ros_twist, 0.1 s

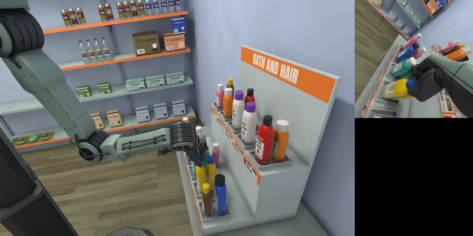R 422 -354 191, 15 -19 -97, 82 57 2, 17, tips 19 38 148, 31 75 150, 7 72 149, -13 52 67. Base. Camera -33 -722 748, 60 62 -50, 66 -74 -12

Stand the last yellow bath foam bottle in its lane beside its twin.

twist: {linear: {x: 0.000, y: 0.000, z: 0.000}, angular: {x: 0.00, y: 0.00, z: 0.00}}
gripper: {position: 0.002}
thumb: {thumb_x: -0.016, thumb_y: -0.140, thumb_z: 0.070}
index: {index_x: 0.020, index_y: 0.090, index_z: 0.039}
middle: {middle_x: -0.005, middle_y: 0.065, middle_z: 0.031}
ring: {ring_x: 0.000, ring_y: 0.000, ring_z: 0.000}
cmd_vel: {linear: {x: 0.000, y: 0.000}, angular: {z: 0.00}}
